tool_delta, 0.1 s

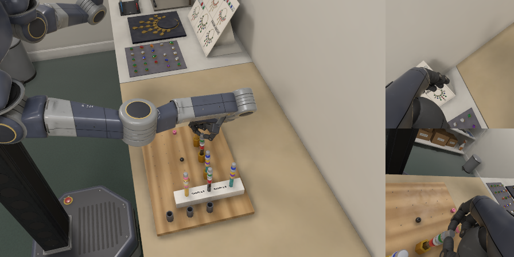R 20 824 704, -5 100 -1, -82 -3 56, 3, tips 18 34 106, 19 58 108, 7 45 65, -10 42 58, -21 41 52. L -156 557 1148, 0 100 0, -97 0 -23, 96, tips 15 12 123, 21 -106 124, 4 -106 125, -13 -107 122, -28 -104 102. Base. Camera 974, -1 74 67, 100 1 0

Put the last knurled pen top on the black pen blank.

R500501503500500500498t501503498i500497498m500500500r500500500l500500500 L500500500 B500500500
